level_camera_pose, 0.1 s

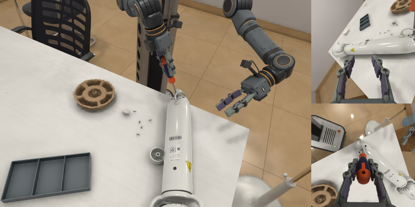R 87 477 602, 38 92 -7, 54 -28 -80, 30. L 277 506 452, -76 48 -44, -15 52 84, 50. Camera 683, 6 74 67, 100 -9 0
R522619400538592493554472420030 L569627363424548456485552584050

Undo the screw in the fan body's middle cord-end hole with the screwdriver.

R522620401538592493556470423001
